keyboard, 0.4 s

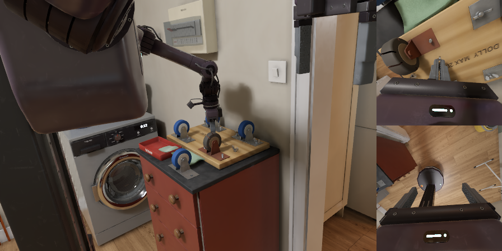R 197 73 391, 0 100 0, 22 0 -97, 110. L 63 429 1098, 0 100 0, -2 0 100, 3. Base. Camera 513, -4 33 94, 99 11 0

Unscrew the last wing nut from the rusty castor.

L> d17 f24 w11 q27 x3
